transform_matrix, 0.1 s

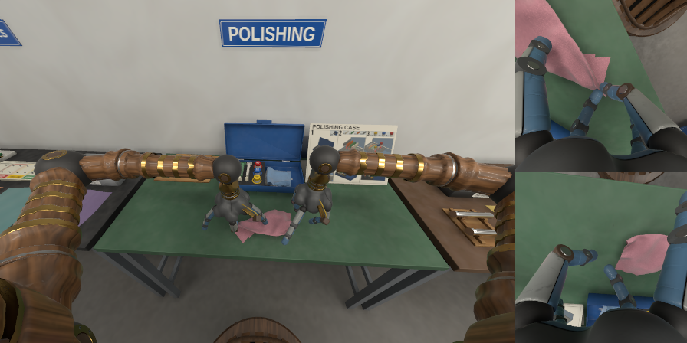R 514 -172 918, 0 -1 -100, 65 76 0, 24, tips 0 -23 177, 144 0 159, 0 21 177, -144 0 159. L 479 104 905, 0 0 -100, -99 -15 0, 0, tips 0 9 180, 116 0 177, 0 -9 178, -116 0 177. Base. Camera 121 3 1498, 75 3 -66, 4 -100 0
right matrix: -0.763 0.646 0.003 0.514 0.646 0.763 -0.006 -0.172 -0.006 -0.003 -1.000 0.918; gripper: 0.024; thumb: 0.000 -0.023 0.177; index: 0.144 0.000 0.159; middle: 0.000 0.021 0.177; ring: -0.144 0.000 0.159
left matrix: 0.147 -0.989 -0.003 0.479 -0.989 -0.147 0.004 0.104 -0.004 0.002 -1.000 0.905; gripper: 0.000; thumb: 0.000 0.009 0.180; index: 0.116 0.000 0.177; middle: 0.000 -0.009 0.178; ring: -0.116 0.000 0.177
base: 0.000 0.000 0.000

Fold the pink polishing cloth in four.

right matrix: -0.659 0.752 0.001 0.503 0.752 0.659 -0.001 -0.152 -0.001 0.001 -1.000 0.921; gripper: 0.005; thumb: 0.000 -0.018 0.175; index: 0.143 0.000 0.161; middle: 0.000 0.014 0.172; ring: -0.142 0.000 0.160
left matrix: 0.147 -0.989 -0.003 0.479 -0.989 -0.147 0.004 0.104 -0.004 0.002 -1.000 0.904; thumb: 0.000 -0.014 0.165; index: 0.115 0.000 0.177; middle: 0.000 0.021 0.157
